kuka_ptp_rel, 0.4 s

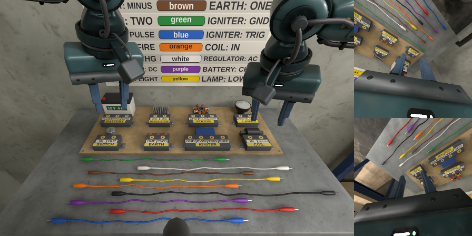R joints 120 45 -100 117 -77 100 -85, 399 -201 230, 13 -21 -97, 45 89 -13, 42. L joints 133 30 -109 110 -65 92 -84, 398 135 266, 13 20 -97, -44 89 13, 37. Torso joints 350. Base. Head 0 40. Camera 114 0 467, 76 0 -64, 0 -100 0

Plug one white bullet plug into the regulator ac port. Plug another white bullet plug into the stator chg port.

R: PTP_REL {A1 0.49, A2 0.95, A3 -6.42, A4 2.56, A5 -6.78, A6 1.31, A7 14.78}
R: GRIP(17.4)
L: PTP_REL {A1 -0.66, A2 -7.27, A3 -4.81, A4 0.02, A5 -3.04, A6 -0.89, A7 18.45}
L: GRIP(15.9)
